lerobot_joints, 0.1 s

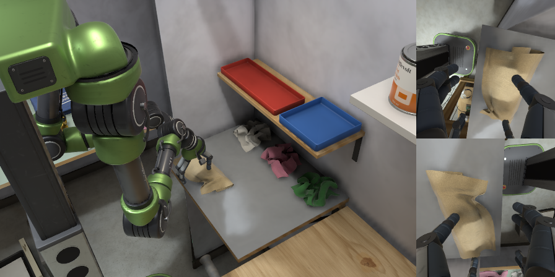R joints -52 -2 100 -30 -73 -127, 372 71 966, -2 0 -100, -100 -2 2, 94, tips 0 -56 146, 12 55 147, -12 55 147. L joints -7 -27 121 -9 -55 -166, 353 203 966, -2 0 -100, 100 8 -2, 94, tips 0 56 146, 12 -55 147, -12 -55 147. Torso joints 816. Base. Camera -50 -884 1997, 35 68 -64, 86 -50 -7
{"right_j1.pos": -52.0, "right_j2.pos": -2.3, "right_j3.pos": 100.2, "right_j4.pos": -30.2, "right_j5.pos": -73.2, "right_j6.pos": -126.8, "right_grip.pos": 75, "right_thumb_x.pos": 0.0, "right_thumb_y.pos": -56.5, "right_thumb_z.pos": 145.6, "right_index_x.pos": 11.5, "right_index_y.pos": 55.1, "right_index_z.pos": 147.0, "right_middle_x.pos": -11.5, "right_middle_y.pos": 54.9, "right_middle_z.pos": 146.8, "left_j1.pos": -6.8, "left_j2.pos": -27.0, "left_j3.pos": 120.7, "left_j4.pos": -8.9, "left_j5.pos": -55.5, "left_j6.pos": -166.2, "left_grip.pos": 75, "left_thumb_x.pos": 0.0, "left_thumb_y.pos": 56.4, "left_thumb_z.pos": 145.7, "left_index_x.pos": 11.5, "left_index_y.pos": -55.3, "left_index_z.pos": 146.5, "left_middle_x.pos": -11.5, "left_middle_y.pos": -54.9, "left_middle_z.pos": 146.9, "t1.pos": 815.9, "forward.pos": 0.0, "left.pos": 0.0, "turn_left.pos": 0.0}

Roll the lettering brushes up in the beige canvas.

{"right_j1.pos": -49.7, "right_j2.pos": -0.9, "right_j3.pos": 99.7, "right_j4.pos": -29.5, "right_j5.pos": -72.3, "right_j6.pos": -129.7, "right_grip.pos": 75, "right_thumb_x.pos": 0.0, "right_thumb_y.pos": -56.2, "right_thumb_z.pos": 145.5, "right_index_x.pos": 11.5, "right_index_y.pos": 55.5, "right_index_z.pos": 147.0, "right_middle_x.pos": -11.5, "right_middle_y.pos": 55.6, "right_middle_z.pos": 146.8, "left_j1.pos": -7.2, "left_j2.pos": -23.8, "left_j3.pos": 119.8, "left_j4.pos": -9.3, "left_j5.pos": -57.2, "left_j6.pos": -165.5, "left_grip.pos": 75, "left_thumb_x.pos": 0.0, "left_thumb_y.pos": 55.9, "left_thumb_z.pos": 145.5, "left_index_x.pos": 11.5, "left_index_y.pos": -55.5, "left_index_z.pos": 147.0, "left_middle_x.pos": -11.5, "left_middle_y.pos": -55.3, "left_middle_z.pos": 146.8, "t1.pos": 815.9, "forward.pos": 0.1, "left.pos": -0.1, "turn_left.pos": 0.0}
